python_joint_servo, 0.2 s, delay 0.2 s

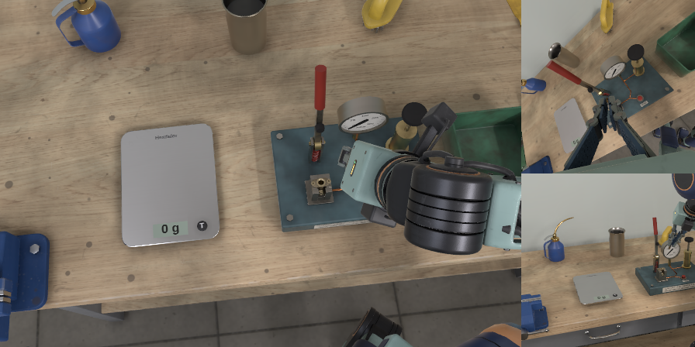R joints 10 60 132 122 -72 93 -79, 219 367 211, 30 43 -85, 44 -85 -27, 6. Torso joints 269. Camera -57 280 889, 25 24 -94, 63 -78 -3
arm.servo_j([0.174, 1.042, 2.300, 2.122, -1.253, 1.625, -1.372])
arm.gripper.move(0.006)
torso.move(0.269)

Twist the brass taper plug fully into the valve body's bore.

arm.servo_j([0.117, 0.969, 2.302, 2.334, -1.303, 1.608, -1.362])
arm.gripper.move(0.000)
